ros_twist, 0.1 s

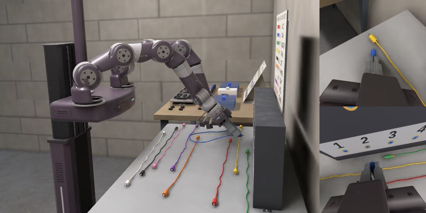R 629 66 69, 70 0 -71, 0 -100 1, 12. L 588 327 22, 50 50 -70, 71 -70 1, 2. Base. Camera 695 -1394 510, -26 94 -21, 96 26 -3

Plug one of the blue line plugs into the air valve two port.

right_twist: {linear: {x: 0.000, y: 0.000, z: 0.000}, angular: {x: 0.00, y: 0.00, z: 0.00}}
right_gripper: {position: 0.000}
left_twist: {linear: {x: 0.005, y: 0.000, z: 0.002}, angular: {x: 0.00, y: 0.00, z: 0.00}}
left_gripper: {position: 0.000}
cmd_vel: {linear: {x: 0.000, y: 0.000}, angular: {z: 0.00}}
